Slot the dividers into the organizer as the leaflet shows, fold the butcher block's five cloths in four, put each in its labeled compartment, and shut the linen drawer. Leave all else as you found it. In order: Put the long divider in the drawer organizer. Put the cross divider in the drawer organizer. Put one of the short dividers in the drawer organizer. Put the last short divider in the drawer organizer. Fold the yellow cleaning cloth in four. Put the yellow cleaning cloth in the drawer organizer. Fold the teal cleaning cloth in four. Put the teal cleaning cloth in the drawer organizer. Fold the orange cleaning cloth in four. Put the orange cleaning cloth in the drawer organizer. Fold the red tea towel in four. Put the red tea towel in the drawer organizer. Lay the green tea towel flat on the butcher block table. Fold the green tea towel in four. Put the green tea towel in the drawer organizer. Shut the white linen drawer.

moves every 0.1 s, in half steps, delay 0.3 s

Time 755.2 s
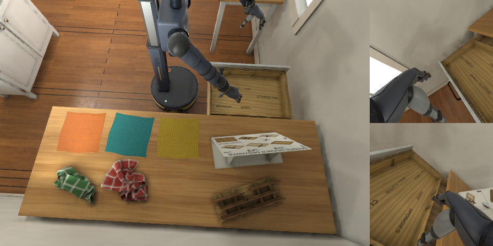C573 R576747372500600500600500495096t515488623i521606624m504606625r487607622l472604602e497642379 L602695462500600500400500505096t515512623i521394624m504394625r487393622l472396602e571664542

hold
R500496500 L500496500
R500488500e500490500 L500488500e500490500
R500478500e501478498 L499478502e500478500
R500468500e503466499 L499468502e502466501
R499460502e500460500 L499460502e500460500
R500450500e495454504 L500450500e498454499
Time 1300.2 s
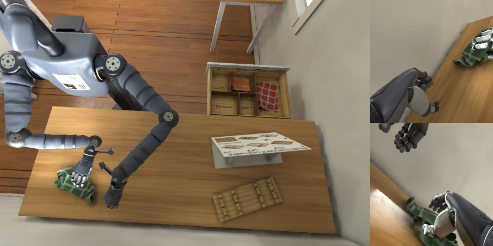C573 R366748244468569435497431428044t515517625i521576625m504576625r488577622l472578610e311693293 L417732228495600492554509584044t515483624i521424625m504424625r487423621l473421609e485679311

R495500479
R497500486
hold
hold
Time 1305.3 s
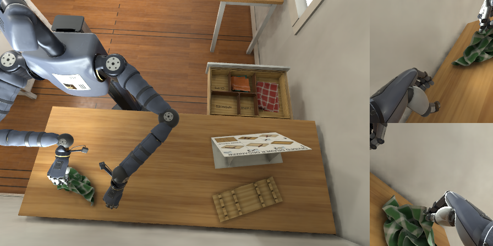C573 R348734243485583446496445417000t515542626i521553626m503548626r488547622l472549609e282681296 L417732228495600492555509583044t515483624i521424625m504424625r487423621l473421609e485679311

R459482511514496490500
R468486508510496492500
R479492505506496494500
hold
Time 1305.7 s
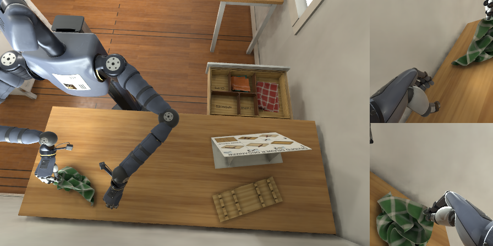C573 R339729246494589454495454411000t515542626i521553626m503548626r488547622l472549609e267675303 L417732228495600492555509583044t515483624i521424625m504424625r487423621l473421609e485679311

R497498501
hold
hold
hold
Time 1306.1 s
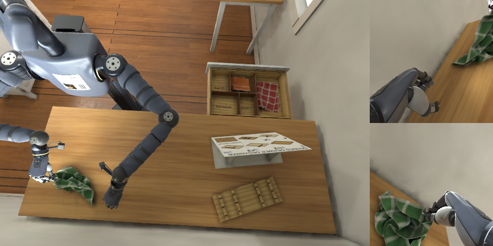C573 R335728247498591458495458410000t515542626i521553626m503548626r488547622l472549609e261673308 L417732228495600492555509583044t515483624i521424625m504424625r487423621l473421609e485679311

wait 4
L496502499499500502500
L490504501497502505500
L486506500493504507500
L483508500490506508500
L478512500489508509500
L477514499488508511500
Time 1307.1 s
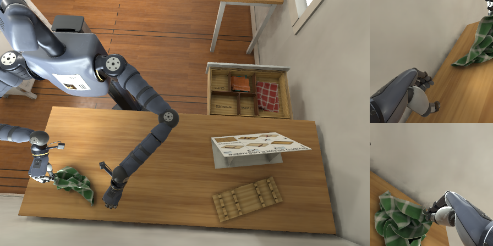C573 R335728247498591458495458410000t515542626i521553626m503548626r488547622l472549609e261673308 L415732228492599490555513582044t515483624i521424625m504424625r487423621l473421609e485680312

L472514498487508513500e499514504
L469516499486510514500e498516503
L468518500484510516500e496520502
L468518500484510516500
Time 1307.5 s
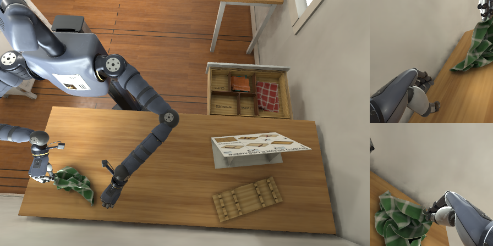C573 R335728247498591458495458410000t515542626i521553626m503548626r488547622l472549609e261673308 L410735227485597483558522578044t515483624i521424625m504424625r487423621l473421609e485683312

L467518499483510515500
L468518498483512515500
L468518498484512516500
L468516498484510516500e486534500
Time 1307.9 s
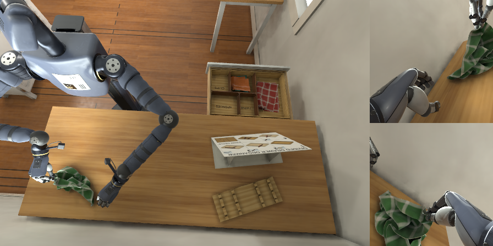C573 R335728247498591458495458410000t515542626i521553626m503548626r488547622l472549609e261673308 L403738227473593474561538570044t515483624i521424625m504424625r487423621l473421609e485686313

L467518499484510513500e478572512
L468520498484510513500
L468518498483510515500
L469520499483510515500
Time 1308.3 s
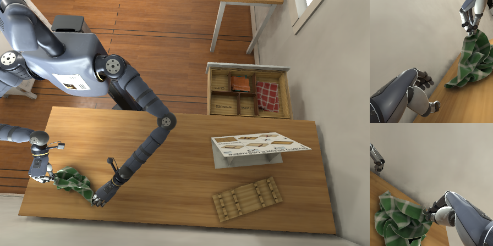C573 R335728247498591458495458410000t515542626i521553626m503548626r488547622l472549609e261673308 L395742226460585466561552560044t515483624i521424625m504424625r487423621l473421609e482691312

L469518496484510513500
R500500500 L467520492487508513500
L462524482490504508500
L457528474495502504500
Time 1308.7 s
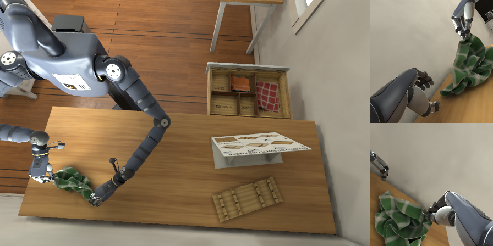C573 R335728247498591458495458410000t515542626i521553626m503548626r488547622l472549609e261673308 L388745225449576460559565548044t515483624i521424625m504424625r487423621l473421609e473714319

L459524472
L463516473
L468508476
L475504480
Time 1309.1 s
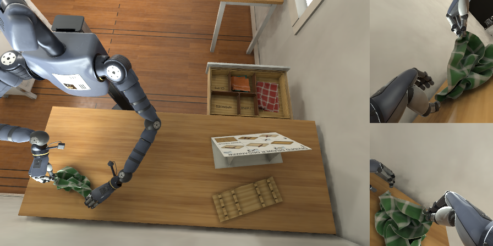C573 R335728247498591458495458410000t515542626i521553626m503548626r488547622l472549609e261673308 L380750221443571458556571543044t515483624i521424625m504424625r487423621l473421609e459725320

L481500485
L486500488
L488500492
L492500494
